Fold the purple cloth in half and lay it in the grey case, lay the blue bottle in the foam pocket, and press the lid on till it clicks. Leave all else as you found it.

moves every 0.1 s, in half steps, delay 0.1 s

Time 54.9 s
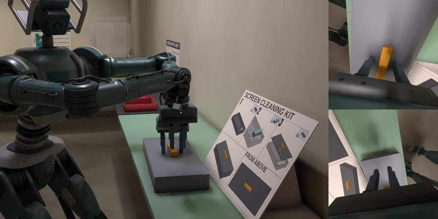C514 R512600528500600500401500485024e450553487 L509620574500600500599500516054e502550647

L500446500
L500436500
L500432500
L500430500
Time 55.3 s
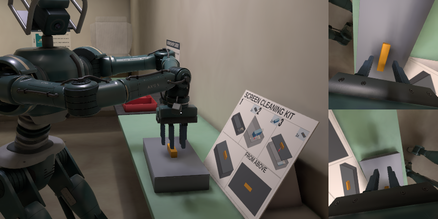C514 R512600528500600500401500485024e450553487 L509610574500600500599500516054e502545648

L500432500
L500436500
L502448499
L502464499
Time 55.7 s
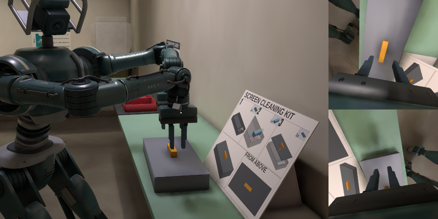C514 R512600528500600500401500485024e450553487 L509596574500600500599500516054e501539648

L500482500
hold
hold
hold
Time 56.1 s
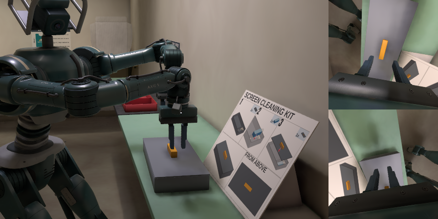C514 R512600528500600500401500485024e450553487 L509591574500600500599500516054e501537648

hold
hold
hold
hold
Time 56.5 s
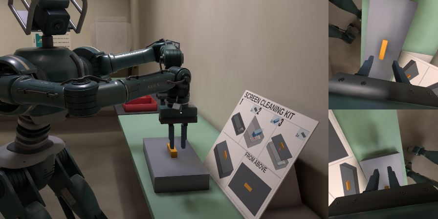C514 R512600528500600500401500485024e450553487 L509591574500600500599500516054e501537648

hold
hold
hold
hold
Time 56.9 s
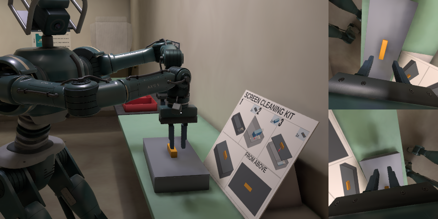C514 R512600528500600500401500485024e450553487 L509591574500600500599500516054e501537648

done
